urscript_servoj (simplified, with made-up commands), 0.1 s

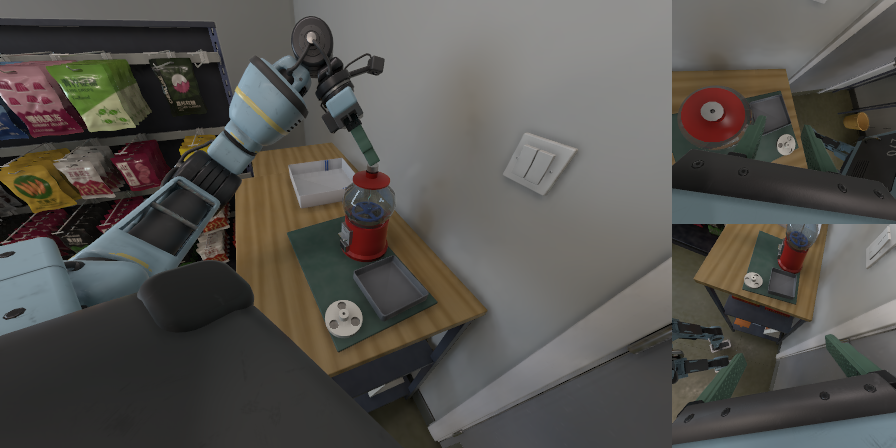R joints 43 131 14 142 -29 42 -50, 310 -193 1215, 38 50 -78, 92 -11 38, 110. L joints 100 46 -38 85 -76 104 -9, 535 269 1186, 10 -60 -79, -81 -51 29, 50. Torso joints 446. Base. Head 39 40. Camera 157 54 1370, 60 48 -64, 63 -78 0
right: servoj([0.7511, 2.2886, 0.2396, 2.4717, -0.5100, 0.7387, -0.8723])
right: rq_move(0)
left: servoj([1.7370, 0.8091, -0.6565, 1.4800, -1.3281, 1.8212, -0.1631])
left: rq_move(140)
set_torso([0.446])
set_base([0.000, 0.000, 0.0000])
set_head([0.6818, 0.6972])

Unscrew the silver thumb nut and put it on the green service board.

left: servoj([1.9018, 0.7801, -0.8639, 1.3717, -1.3868, 1.8590, -0.2010])
set_base([0.000, 0.000, -0.0004])
set_head([0.6798, 0.6973])
